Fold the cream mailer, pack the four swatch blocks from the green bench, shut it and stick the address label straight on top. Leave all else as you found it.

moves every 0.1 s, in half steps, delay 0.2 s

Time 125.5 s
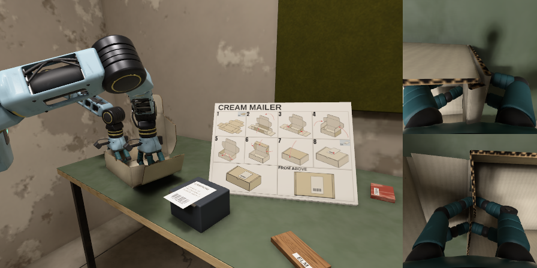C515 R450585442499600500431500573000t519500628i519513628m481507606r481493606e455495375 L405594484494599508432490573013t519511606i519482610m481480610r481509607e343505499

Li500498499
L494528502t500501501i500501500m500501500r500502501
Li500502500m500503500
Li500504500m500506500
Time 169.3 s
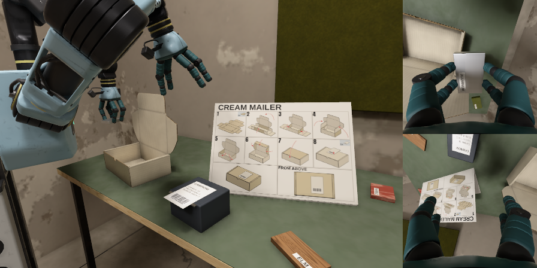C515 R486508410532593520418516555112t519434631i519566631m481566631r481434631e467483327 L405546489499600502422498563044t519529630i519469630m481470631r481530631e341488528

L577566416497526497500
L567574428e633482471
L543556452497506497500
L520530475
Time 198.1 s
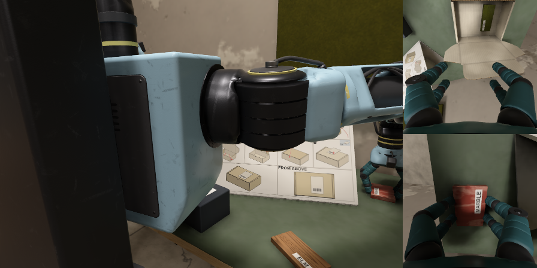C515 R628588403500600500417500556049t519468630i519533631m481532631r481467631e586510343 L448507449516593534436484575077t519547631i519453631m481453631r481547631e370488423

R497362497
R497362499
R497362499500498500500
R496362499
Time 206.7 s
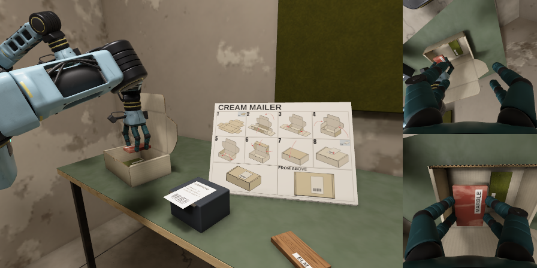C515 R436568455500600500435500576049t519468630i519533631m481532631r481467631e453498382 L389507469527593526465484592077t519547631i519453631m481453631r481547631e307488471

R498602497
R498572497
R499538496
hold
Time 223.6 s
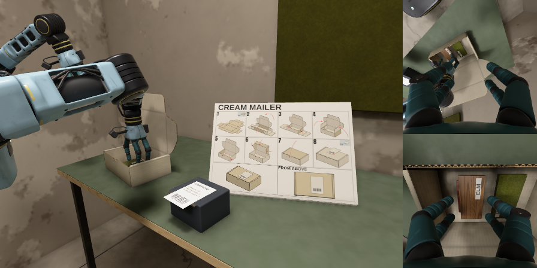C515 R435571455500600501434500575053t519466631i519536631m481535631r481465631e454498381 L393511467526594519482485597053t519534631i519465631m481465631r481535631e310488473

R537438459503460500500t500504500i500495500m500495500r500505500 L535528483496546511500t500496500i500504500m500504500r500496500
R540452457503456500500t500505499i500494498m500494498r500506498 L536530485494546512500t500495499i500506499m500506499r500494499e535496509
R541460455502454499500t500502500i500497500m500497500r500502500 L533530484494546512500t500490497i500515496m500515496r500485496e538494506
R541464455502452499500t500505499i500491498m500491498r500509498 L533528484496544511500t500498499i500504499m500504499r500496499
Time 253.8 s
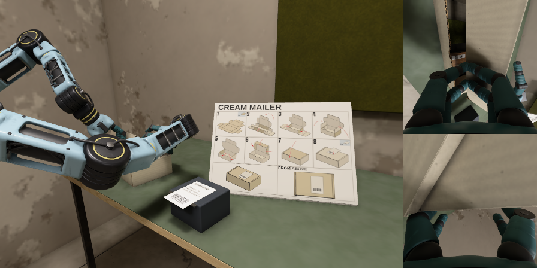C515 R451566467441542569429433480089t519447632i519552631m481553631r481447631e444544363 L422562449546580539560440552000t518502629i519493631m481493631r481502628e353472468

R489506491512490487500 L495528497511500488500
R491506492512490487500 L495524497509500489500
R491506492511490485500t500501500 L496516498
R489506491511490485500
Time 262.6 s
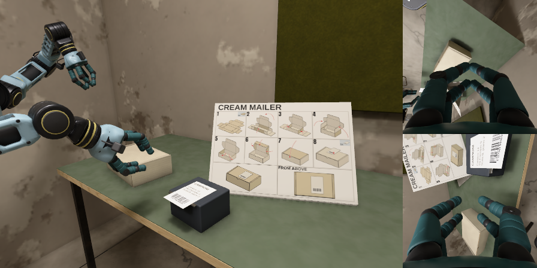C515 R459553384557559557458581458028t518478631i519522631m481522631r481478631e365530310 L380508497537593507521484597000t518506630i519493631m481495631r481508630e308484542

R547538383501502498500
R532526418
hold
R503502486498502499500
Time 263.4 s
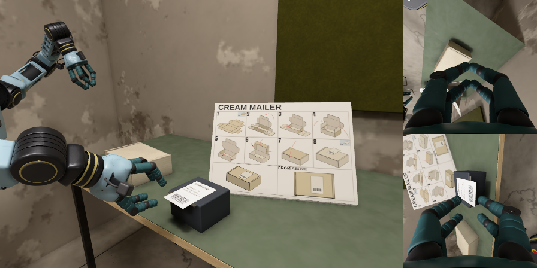C515 R468560362558559557458581459028t518478631i519522631m481522631r481478631e363531309 L380508497537593507521484597000t518506630i519493631m481495631r481508630e308484542

R518558520
R532576535
R543564546
R546538549
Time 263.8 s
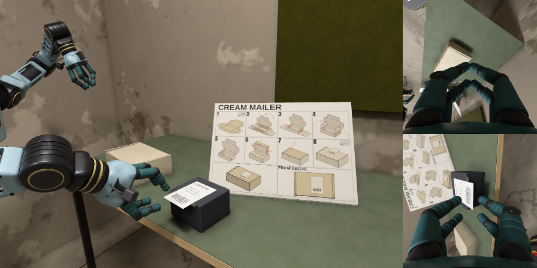C515 R470566364558559557458581459028t518478631i519522631m481522631r481478631e364533310 L380508497537593507521484597000t518506630i519493631m481495631r481508630e308484542

R540516542
R527504531
hold
R504496506
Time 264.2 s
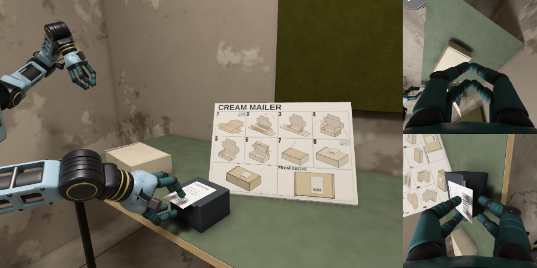C515 R478573372557559557458581459028t518478631i519522631m481522631r481478631e371539319 L380508497537593507521484597000t518506630i519493631m481495631r481508630e308484542

hold
Li500503498
hold
Rt500506500i500495500m500495500r500505500
Lr500496499
Rt500506500i500495500m500495500r500505500
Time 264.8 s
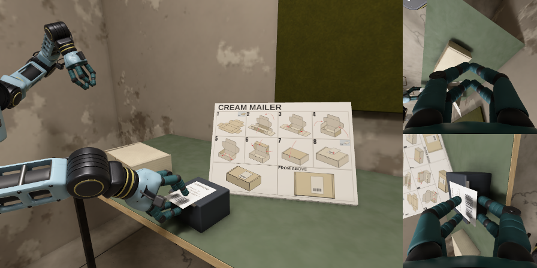C515 R479573373558559557458581459028t518478631i519522631m481522631r481478631e373539321 L380508497537593507521484597000t518506630i519493631m481495631r481508630e308484542

Rt500506500i500495500m500495500r500505500
Rt500506500i500495500m500495500r500505500
Rt500506500i500495500m500495500r500505500
Rt500506500i500495500m500495500r500505500
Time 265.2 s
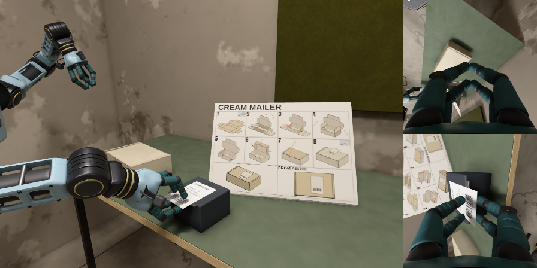C515 R479573373558559557458581459013t518487631i519516631m481516631r481484631e373539321 L380508497537593507521484597000t518506630i519493630m481495631r481508630e308484542

Rt500506500i500495500m500495500r500505500 Lm500504498
Ri500495500m500495500r500505500
Rt500501500i500494500m500495500r500505500
Ri500499499m500495500r500505500
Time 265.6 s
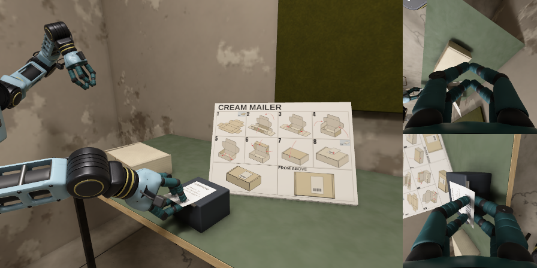C515 R479573373558559557458581459002t518493632i519511631m481511631r481489631e373539321 L380508497537593507521484597000t518506630i519493630m481495631r481508630e308484542

Rt500505498i500495498m500495498r500504498
Rt500511495i500488494m500489494r500510494
Rt500515492i500481490m500482490r500517490
Ri500481490m500482490
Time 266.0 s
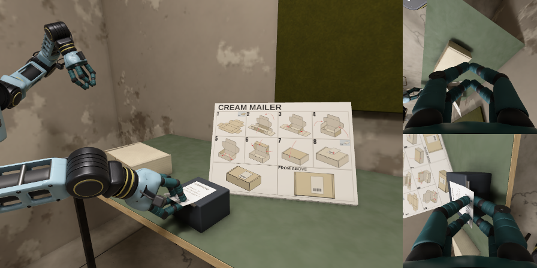C515 R479573373558559557458581459000t518493632i519509631m481508632r481493632e373539321 L380508497537593507521484597000t518506630i519493630m481495631r481508630e308484542

hold
hold
Rt500513494
Lr500497499
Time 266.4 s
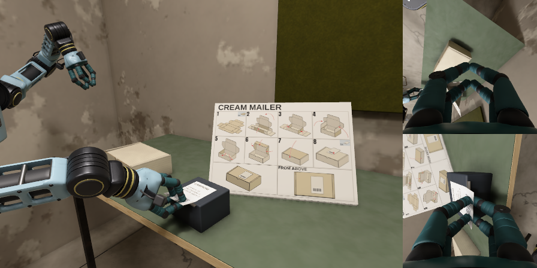C515 R479572373558558557458581459000t518495631i519507631m481507631r481495630e373539321 L380508497537593507521484597000t518506630i519493630m481495631r481508630e308484542

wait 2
R495482496 Li500504499
R492460493
R482430485
R471406474
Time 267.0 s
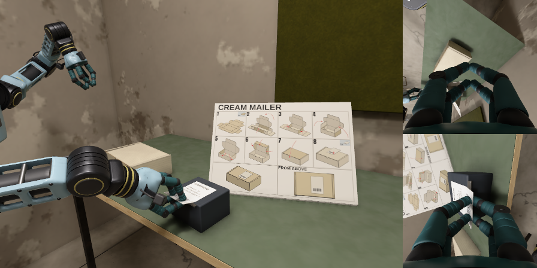C515 R479570373558559557458581459000t518496631i519507630m481506630r481495630e373538320 L381508497536593507521484597000t518506630i519493631m481495631r481508630e308484542

R463390467
R460388464 Lm500503498
R471416474
R484454486
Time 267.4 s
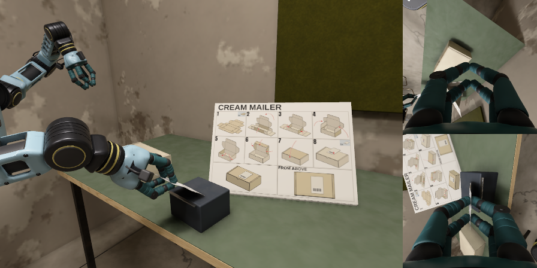C515 R474556368558559556458581459000t518496631i519507630m481506630r481494630e370533315 L380508497537593507521484597000t518506630i519493631m481495631r481508630e308484542

hold
hold
hold
Lm500504499
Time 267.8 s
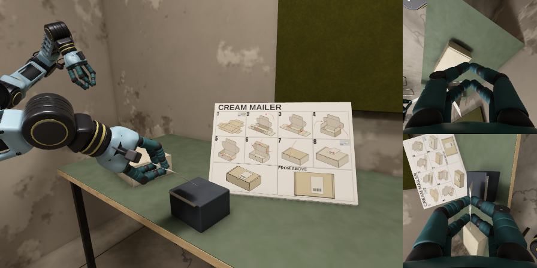C515 R472548366558559556458581459000t518496631i519507630m481506630r481494630e368529312 L380508497537593507521484597000t518506630i519493631m481494630r481508630e308484542

hold
R493498508
R480498544499502502500
R462496584
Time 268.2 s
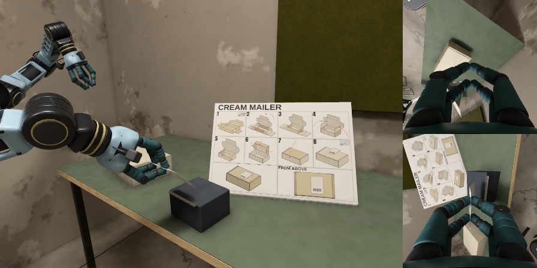C515 R472548366558559557458581459000t518496631i519507630m481506630r481494630e368529312 L380508497537593507521484597000t518506630i519493631m481495631r481508630e308484542

R450494614497502503500
R445494625497502503500
R444496629497502503500
R444496629497502503500
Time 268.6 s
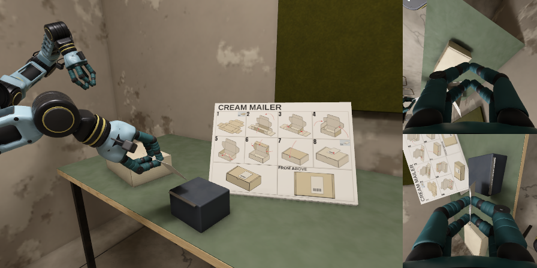C515 R465547383558561555456580458000t518496631i519507630m481506630r481494630e369530313 L380508497536593507521484597000t518506630i519493631m481495631r481508630e308484542

R444496629497502503500
R442494628499500504500
R442494628499500504500
R443496626496502505500
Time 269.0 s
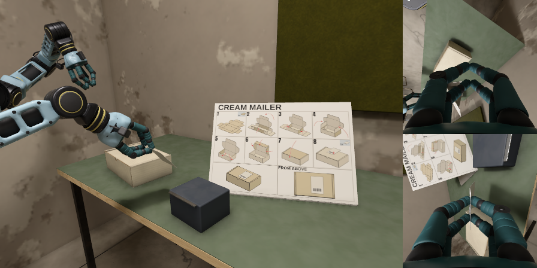C515 R456547405557563552454578457000t518496631i519507630m481506630r481494630e376532320 L380508497536593508521484597000t518506630i519493631m481495631r481508630e308484542

R445496627
R445496627497502503500
R442496628497502503500
R443494626497502503500e543498603
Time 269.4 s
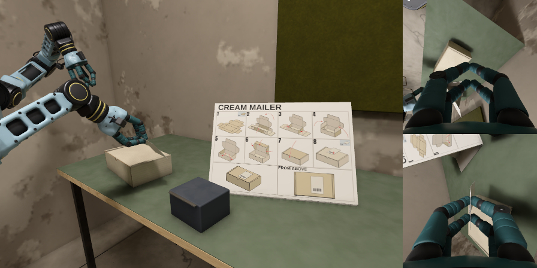C515 R447547427556565551451576456000t518496631i519507630m481506630r481494630e384536334 L380508497536593508521484597000t518506630i519493631m481495631r481508630e308484542

R443494626497502503500t500513493m500485492r500514493
R443494626497502503500
R443496626499502504500
R446496618499502504500
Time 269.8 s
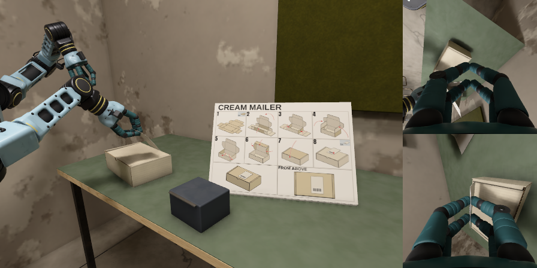C515 R437546449556568548449574455000t518496631i519507630m481506630r481494630e391535352 L380508497536593508521484597000t518506630i519493631m481495631r481508630e308484542

R461498582
R478498541
hold
R497498497500498500500
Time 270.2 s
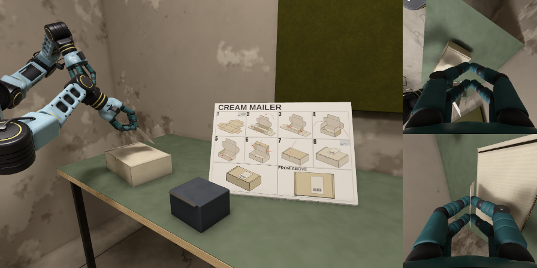C515 R430546465555569547447572455000t518496631i519507630m481506630r481494630e392534366 L380508498537593507520484597000t518506630i519493631m481495631r481508630e308484542

hold
R499498497
hold
R500508500 L512518502500506504500i500503498
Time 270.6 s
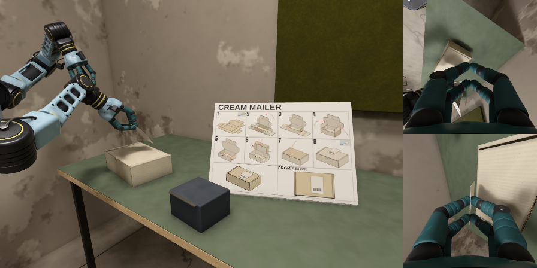C515 R430546465555569547447572455000t518496631i519507630m481506630r481494630e392534368 L380508497537593507521484597000t518506630i519493631m481495631r481508630e308484542

R501524498 L538552508500518511500
R499538497 L561584514500528517500
R494544493 L575600517501532522500
R487542489 L579604518501534522500e558506492
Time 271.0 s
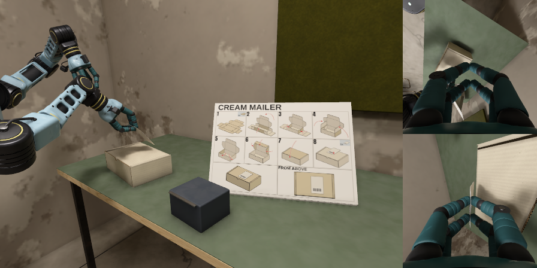C515 R430548465555569547448572455000t518496631i519507630m481506630r481494630e392534368 L384513499533594505527485595000t518506630i519493630m481495631r481508630e310484542

R481540482 L577606518501534522500e565504486
R476540478 L577606518501534522500e573508482
R476540478 L577606516501536520500e582512475
R478540479 L580604508501536520500e593516466
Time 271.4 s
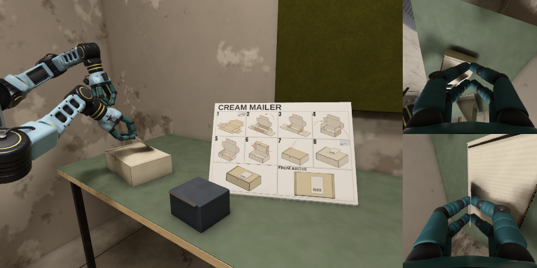C515 R428556464555569547448572455000t518496631i519507630m481506630r481494630e391538365 L397531502520598500547491588000t518506630i519492630m481495631r481508630e320486541

R479540482 L582602492501536520500e605520453
R483534483 L584592469501534522500e615524436
L583580443501534522500e620530418
R494508493 L580566421501528515500i500504499e613534407
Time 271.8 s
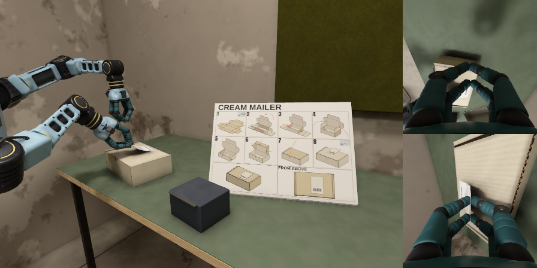C515 R425563461555569547448572455000t518496631i519507630m481506630r481494630e389542361 L411549503506600497565499576000t518506630i519492630m481495631r481508630e335488536

L579552408500518506500e600534403
L578542403e586536400
L576536404e577540396
L572538409e565546394
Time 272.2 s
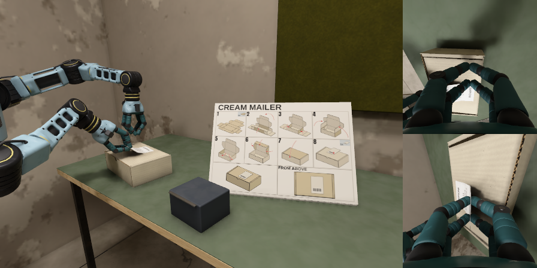C515 R424565460555569547447572455000t518496631i519507630m481506630r481494630e388544359 L425560490495600497575506565000t518506630i519493631m481495631r481508630e355493521

L561542420e555550397
L544542439
L523538466
L508528484
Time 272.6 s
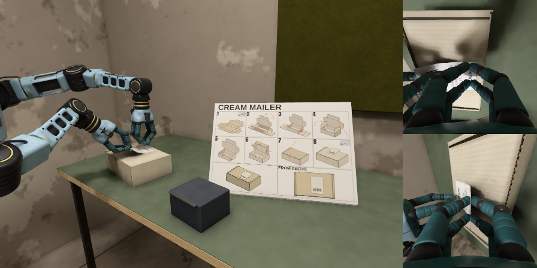C515 R424565459554569547447572455000t518496631i519507630m481506630r481494630e388544359 L438568475495600497576506565000t518506630i519493631m481495631r481508630e368503500

hold
Ri500484492 Lt500494498i500510495m500510495r500491496
Lt500485492i500524486m500524485r500478487
Lt500477486i500535474m500534474r500467476
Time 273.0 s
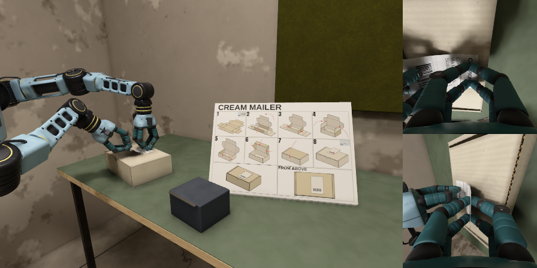C515 R424565460555569547448572455000t518496631i519507630m481506630r481494630e388544360 L439570473497600497576505565000t518505630i519493631m481495631r481507630e369504498

Lt500477486i500535474m500534474r500467476
Rt500510495i500488494m500488494r500511495
Rt500504498i500496498m500496498r500504498
Rt500499500i500501500m500501500r500499500 Li500535474m500534474r500467476
Rt500497500i500503500m500503500r500497500 Lt501477486
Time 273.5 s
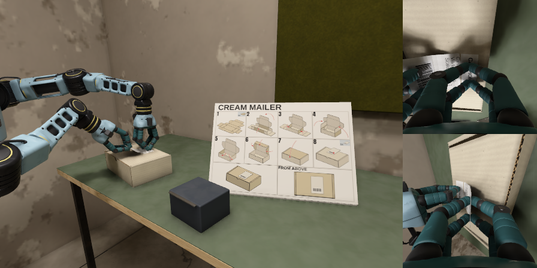C515 R424565460555569547448572455000t519496631i519507630m481506630r481494630e388544360 L439571473496600497576505565000t518503629i519494630m481496630r481506629e369505497

Rt500495500i500505500m500505500r500495500 Li500536474
Rt500481500i500518500m500517500r500483500
Rt500484500i500520500m500514501r500486501 Lt500477486
Ri500519499
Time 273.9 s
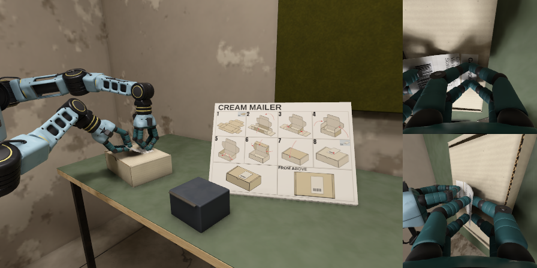C515 R424565460555569547448572455001t519493631i519510630m481509630r481491630e388544360 L439571473496600497576505565000t519503629i519494630m481496630r481505629e369505497

Ri500513499
Ri500509499 L498508499500500500500
Ri500506499
Rr500499500
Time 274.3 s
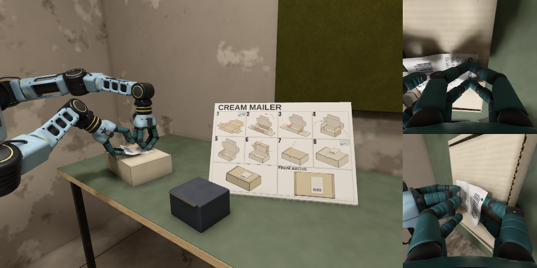C515 R424565460554569548448572455036t519477631i519529631m481523631r481478631e388544360 L440571473496600497576505565000t518503629i519494630m481496630r481505629e369505497

R496496494i500502500
R489494490i500501500
R483488483i500499501
R481488482i500493501
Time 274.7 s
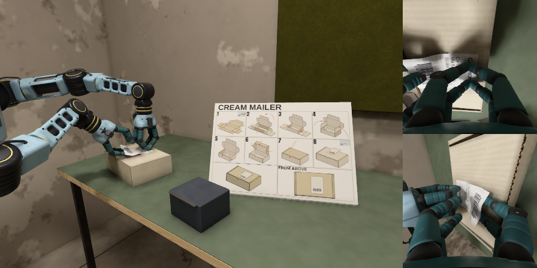C515 R424565460554569547448572455038t519477631i519531630m481523631r481477631e388544359 L440571473496600497576505565000t518503629i519494630m481496630r481505629e369505497

R479484482i500493501
R472478477i500494500
R473470469499502502500
R497464450493500508500
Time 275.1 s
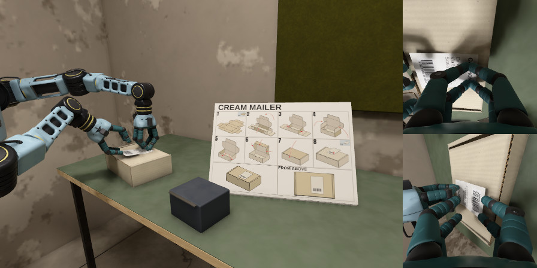C515 R420562456555569547448572455033t519477631i519525631m481523631r481477631e388543356 L440571473496600497576505565000t518503629i519494630m481496630r481505629e369505497

R532460431486500516500
R563458417481500523500
R578456409478500526500
R583454407477500528500
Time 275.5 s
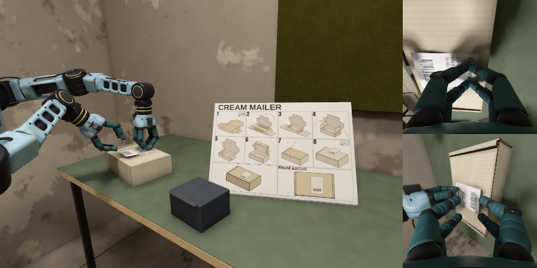C515 R421556447551574544444567452031t519477631i519523631m481523631r481477631e389539350 L440571473496600497576505565000t518503629i519494630m481496630r481505629e369505497

R584454405475500527500 L496508499
R584454405475500527500 L485510488
R578458411478500526500 L472510477501500498500
R553468438485500518500 L459510468
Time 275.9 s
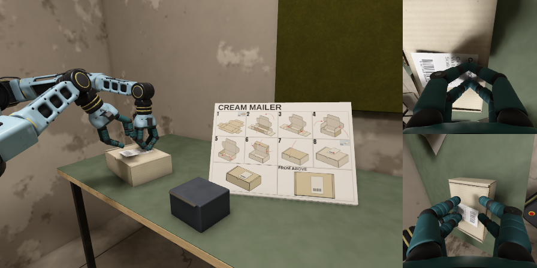C515 R433550433539585534435552444031t519477631i519523631m481523631r481477631e391532347 L440571473496600497576505565000t518503629i519494630m481496630r481505629e369505497

R524484469 L454510464503500499500
R508494490 L452510463503500497500e489476519
R501498498498502499500 L453512461505500493500
L453512461505500493500m500534474
